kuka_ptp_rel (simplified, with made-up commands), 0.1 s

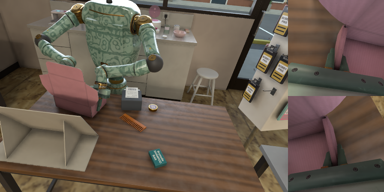R joints 66 25 -91 102 62 -91 -73, 482 -68 27, 42 4 -91, 8 -100 0, 9. L joints 74 40 -102 113 61 -87 -63, 469 167 31, 44 5 -90, 9 -100 -1, 9. Torso joints 338. Base. Camera 1089 694 686, -76 -30 -57, -42 90 8

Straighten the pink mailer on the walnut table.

R: PTP_REL {A1 -0.31, A2 -0.26, A3 -0.50, A4 -0.12, A5 -0.73, A6 1.02, A7 -1.68}
R: GRIP(35.2)
L: PTP_REL {A1 -1.23, A2 0.50, A3 -0.44, A4 1.51, A5 -0.77, A6 -1.95, A7 3.65}
L: GRIP(35.0)
